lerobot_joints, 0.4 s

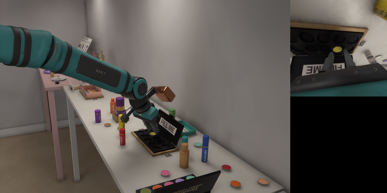R joints -5 6 111 -3 35 7, 785 58 37, 46 1 -89, -1 100 0, 32. Camera 79 -654 492, 65 70 -30, 73 -68 0
{"j1.pos": -5.2, "j2.pos": 6.3, "j3.pos": 110.7, "j4.pos": -3.3, "j5.pos": 35.3, "j6.pos": 6.6, "grip.pos": 29}

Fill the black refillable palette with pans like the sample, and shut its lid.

{"j1.pos": -9.4, "j2.pos": 6.4, "j3.pos": 104.2, "j4.pos": -2.7, "j5.pos": 40.9, "j6.pos": 5.4, "grip.pos": 42}
